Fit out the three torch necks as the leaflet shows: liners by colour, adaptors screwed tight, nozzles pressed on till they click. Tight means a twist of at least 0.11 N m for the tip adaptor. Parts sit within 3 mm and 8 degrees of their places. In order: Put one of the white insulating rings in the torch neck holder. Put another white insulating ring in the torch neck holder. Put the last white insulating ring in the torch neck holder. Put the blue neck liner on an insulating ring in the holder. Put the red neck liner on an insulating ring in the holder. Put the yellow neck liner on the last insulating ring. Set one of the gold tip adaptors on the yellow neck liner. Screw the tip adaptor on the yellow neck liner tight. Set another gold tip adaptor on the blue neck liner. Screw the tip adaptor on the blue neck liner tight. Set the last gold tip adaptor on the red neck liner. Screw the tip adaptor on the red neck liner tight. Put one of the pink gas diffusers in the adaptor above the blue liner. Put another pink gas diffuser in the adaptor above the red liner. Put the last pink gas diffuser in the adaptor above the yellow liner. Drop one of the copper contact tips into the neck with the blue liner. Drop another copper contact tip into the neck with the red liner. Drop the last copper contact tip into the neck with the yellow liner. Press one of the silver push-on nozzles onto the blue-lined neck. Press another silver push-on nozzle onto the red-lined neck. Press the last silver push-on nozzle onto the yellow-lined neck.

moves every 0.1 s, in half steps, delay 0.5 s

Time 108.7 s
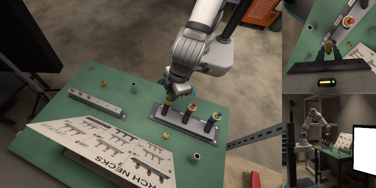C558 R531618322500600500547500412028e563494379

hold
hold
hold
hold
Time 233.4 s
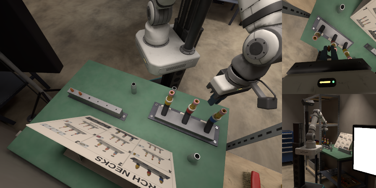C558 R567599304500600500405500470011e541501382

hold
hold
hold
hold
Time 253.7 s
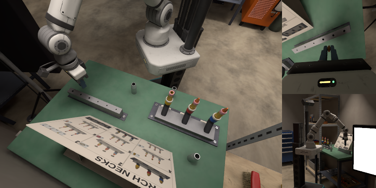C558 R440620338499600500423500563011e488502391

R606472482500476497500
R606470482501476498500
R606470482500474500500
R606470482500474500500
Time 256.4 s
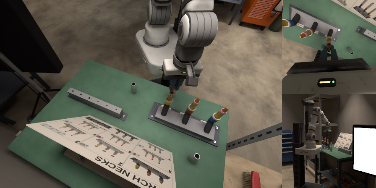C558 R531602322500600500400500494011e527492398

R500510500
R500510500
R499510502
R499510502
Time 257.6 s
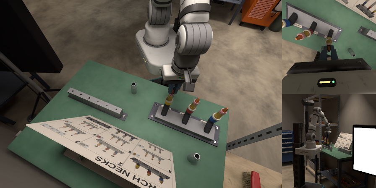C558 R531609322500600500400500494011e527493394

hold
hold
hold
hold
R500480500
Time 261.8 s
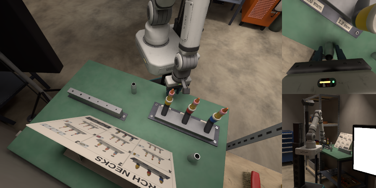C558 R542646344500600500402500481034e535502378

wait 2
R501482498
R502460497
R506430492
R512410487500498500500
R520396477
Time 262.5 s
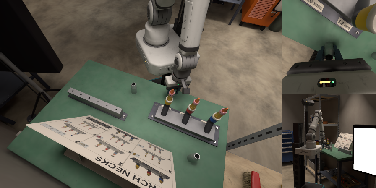C558 R542646344500600500402500481029e535502378

R526394469500496500500
R533400460501494498500
R539408451501494498500
R545414443500494500500
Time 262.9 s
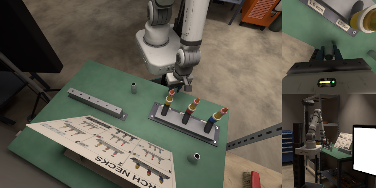C558 R543636343500600500402500480029e534496389

R549416441500492500500
R552424437500492500500
R557434430500492500500
R562446424500492500500
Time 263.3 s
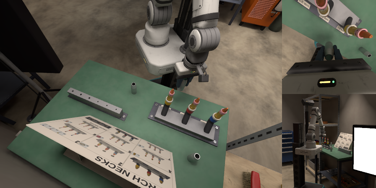C558 R548615336500600500403500477029e533492400

R566458422500490500500
R564476421498490499500
R559494427498490499500
R544512448
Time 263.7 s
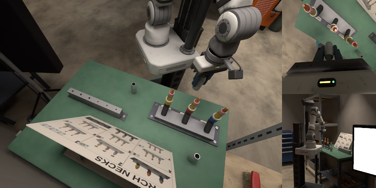C558 R558599324500600500404500472029e536493397

R524520471498496499500
R508516489
hold
hold
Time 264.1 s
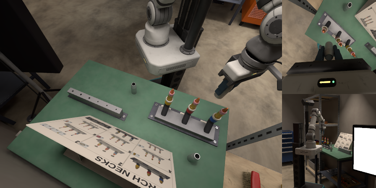C558 R571591307500600500406500466029e542499385

hold
hold
hold
hold
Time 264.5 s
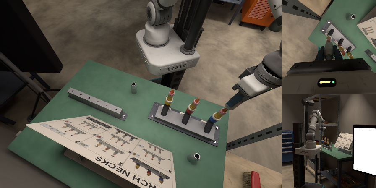C558 R576594302500600500407500463029e545502381

R502508501
R502520501
R502528501
R500532500
R500532500
R500532500
R500532500
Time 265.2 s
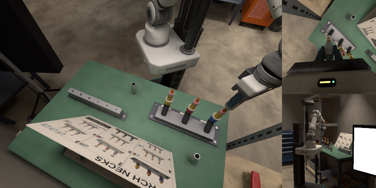C558 R576595302500600500407500463029e545502381

R499532502
R500532500
R500532500
R500530500
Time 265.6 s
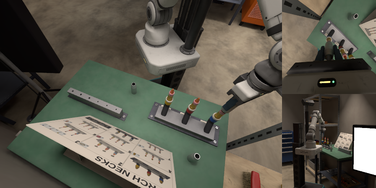C558 R576602302500600500407500463029e546504379

R499524502
R499514502
hold
hold
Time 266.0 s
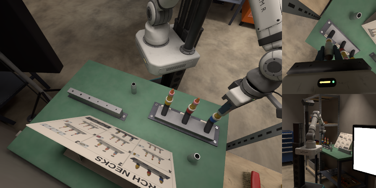C558 R576609302500600500407500463029e547506376

R500498500
hold
R500504500
R500510500
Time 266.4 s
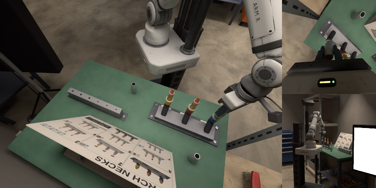C558 R576613302500600500407500463029e547507375

R500514500
R500516500
R500520500
R500522500
R500522500
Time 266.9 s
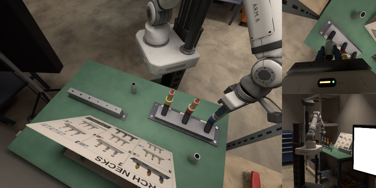C558 R576614302500600500407500463029e547507374

hold
hold
R499504502
R499496502
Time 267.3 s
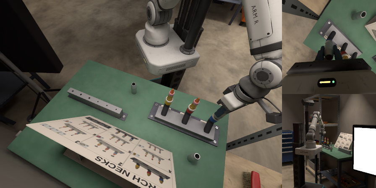C558 R576615302500600499407500463029e548508374

hold
hold
R499496502502500501512
hold
hold
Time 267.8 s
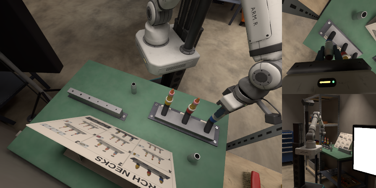C558 R576616302500600499407500463029e548508374

hold
hold
hold
R500480500
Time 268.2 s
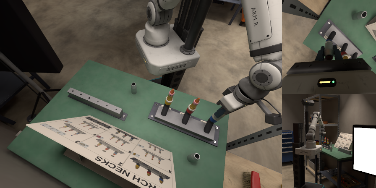C558 R576615302500600500407500463038e548508374

R500460500
R500438500
R497430498
R487430480500504500500
R474442458500508500503
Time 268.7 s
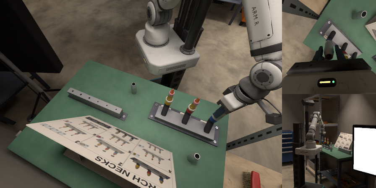C558 R576615302500600500407500463041e548507374

R456474432501512498500
R444510418500514500500
R444548418500514500500
R451574429500512500500
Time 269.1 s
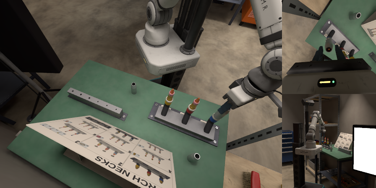C558 R576602301500600500407500463041e545504378

R455588434500512500500
R456588435499512502500
R458584439499510502500
R463578445500508500500
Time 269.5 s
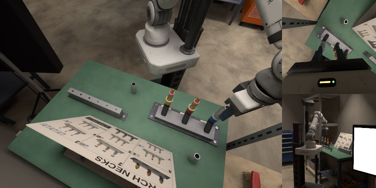C558 R566599287500600500404500471044e542510368

R473564462498506499500
R486546479
R495522494497502500500
R500508497
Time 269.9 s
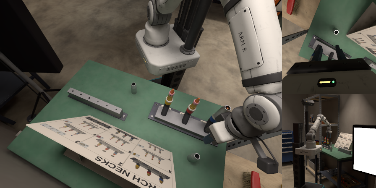C558 R557616274500600501402500480044e540524355

hold
hold
hold
hold
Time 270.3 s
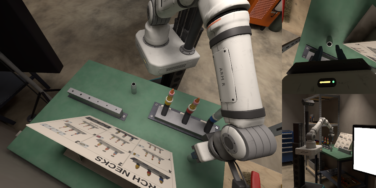C558 R552628267500600500401500483044e538531349

hold
R498510499
R498524499
R498542499
R500550500
R500554500
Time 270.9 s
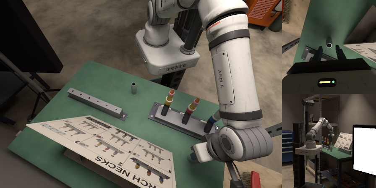C558 R552628267500600500401500483044e539531349

R500552500
R500542500
R499530502
R499514502500500500500
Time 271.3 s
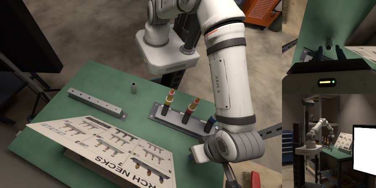C558 R552636266500600500401500483044e539535347

hold
R500500500
R500500500500500500460
R500500500500500500460
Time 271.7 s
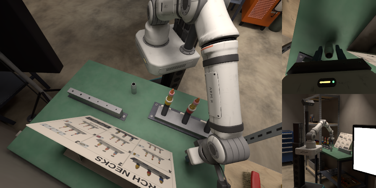C558 R552645266500600500401500483044e539539344

R500500500500500500460
hold
hold
hold
hold
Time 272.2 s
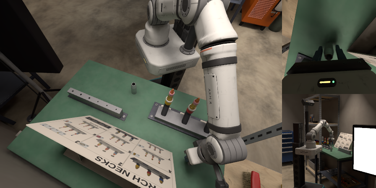C558 R552645266500600500401500483037e539539344

hold
R502482501
R501460506
R501430518
R500412533500498500500
R501402548
R501402558
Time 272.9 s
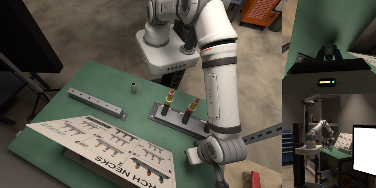C558 R552645266500600500401500483030e539539344

R501402566502498501500
R501404568502496501500
R501406568501496498500
R503408570501496498500
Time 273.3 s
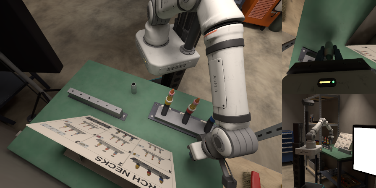C558 R552631271500600500402500483030e538526352

R502410571
R503416577502496501500
R502438584502496501500
R500466587502496501500
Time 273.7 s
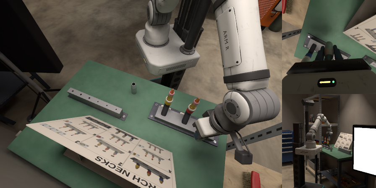C558 R553611285500600500402500481030e537510367

R501496566
R501516538
R501518516
hold
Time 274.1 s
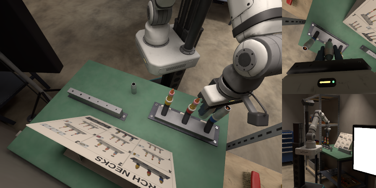C558 R553594300500600500402500478030e535498385

hold
R500498500500498500500
hold
hold
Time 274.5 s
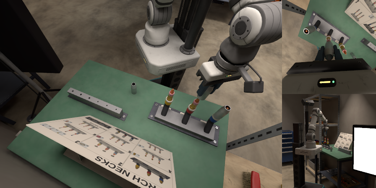C558 R553594312500600500403500477030e534495391

hold
R501510498
R501520498
R501528498
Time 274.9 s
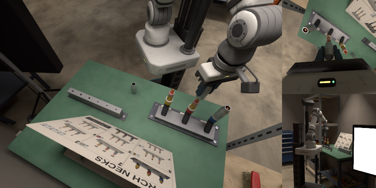C558 R553594312500600501403500476030e534495392

R500530500
R500532500
R499532502
R500532500
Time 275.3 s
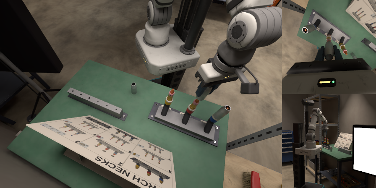C558 R553597312500600501403500476030e535495390

R500532500
R500532500
R499532502
R499530502
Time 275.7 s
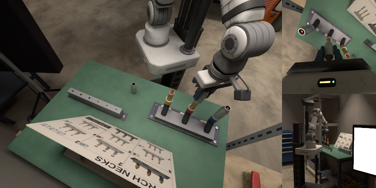C558 R554603312500600501403500476030e535497388

R500524500
R500514500
hold
hold
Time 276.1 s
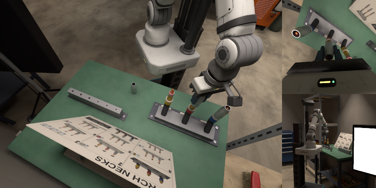C558 R553610312500600501403500476030e536499384

R499504502
R499510502500500500500
R500516500
R500518500
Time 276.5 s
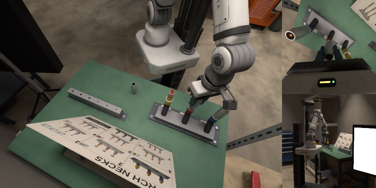C558 R554614312500600500403500476030e536499383

R500522500
R499524502
hold
hold
hold
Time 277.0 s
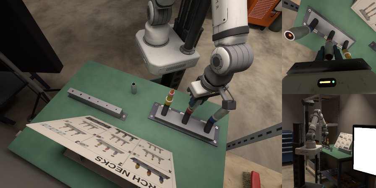C558 R554615312500600500403500476030e537500382

R500504500
R500496500
R500494500
hold
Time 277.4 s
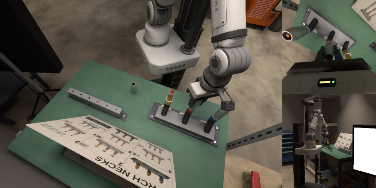C558 R554616312500600500403500476030e537500382

hold
R500498500
hold
hold
hold
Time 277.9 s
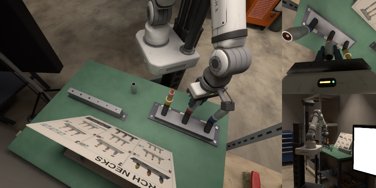C558 R554616312500600500403500476029e537500382

hold
hold
hold
hold
R500500500500500500512
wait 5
R500480500
R500460500
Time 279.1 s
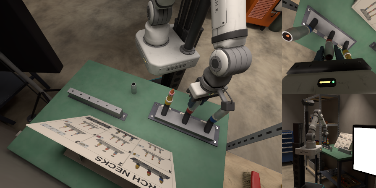C558 R554616312500600500403500476041e537500382

R500442500
R496436502500502500500
R484430508500506500500
R466436519500510500500
R438458536500516500500
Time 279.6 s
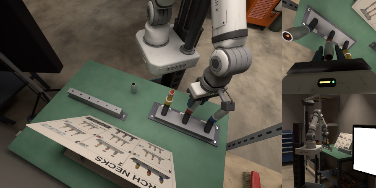C558 R554613312500600500403500476041e536499384

R419484549500522500500
R409498555502526501500
R407502555502528501500
R407506555500526500500
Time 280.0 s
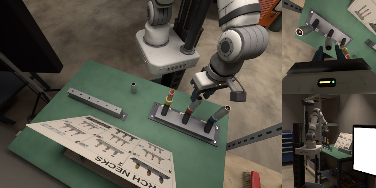C558 R552600313500600500402500479041e533495392

R407514555500526500500
R411528553502524501500
R417544548502524501500
R424558545502522501500
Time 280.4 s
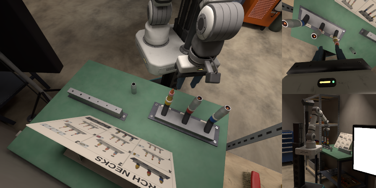C558 R535597323500600500400500495041e527490402

R427566545499522502500
R428570543499520502500
R429570542500520503500
R434568538502518501500
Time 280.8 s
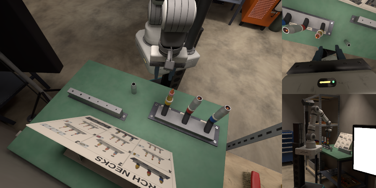C558 R517601334501600500401501513041e522489408

R442564534500516500500
R459552525500512500500
R476538515
R492520504500502503500
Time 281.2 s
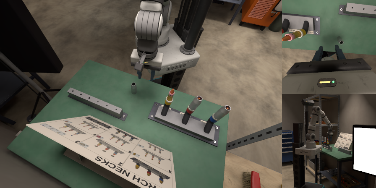C558 R502615344501600500404501528041e517490404

hold
hold
hold
hold
